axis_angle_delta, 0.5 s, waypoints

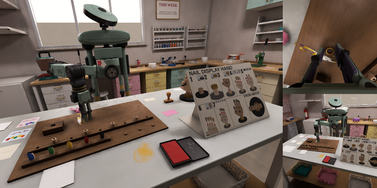R 569 -211 37, -3 0 -100, 83 56 -3, 34. Base. Camera 1282 -126 378, -89 31 -34, 34 94 -6

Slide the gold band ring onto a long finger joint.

position: 0.0 0.0 0.0; gripper: 0.0
